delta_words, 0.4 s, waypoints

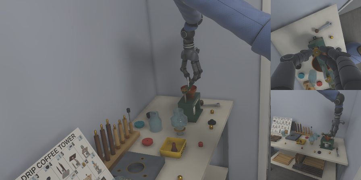R 241 633 1647, 1 100 0, 63 -1 -77, 16, tips 0 -20 176, 15 19 178, -15 19 178. Base. Camera 1620, -5 37 93, 99 13 0

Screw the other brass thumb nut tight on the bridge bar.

R right 1 down 1 near 1 cw 36 close 14t500502500i500499500m500499500 B500500500
